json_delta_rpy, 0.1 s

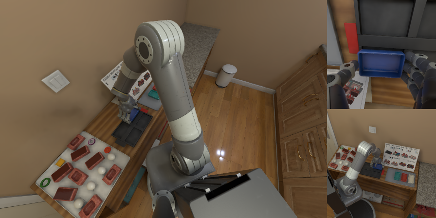R 506 211 58, 10 2 -99, -69 72 -6, 107, tips 0 -67 176, 30 64 178, 0 63 178, -30 63 178. Base. Camera 5 133 789, 51 -19 -84, -34 -94 0

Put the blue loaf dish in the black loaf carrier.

{"arm": {"position": {"x": -1.3, "y": -0.2, "z": -1.6}, "grip": 0.61}}
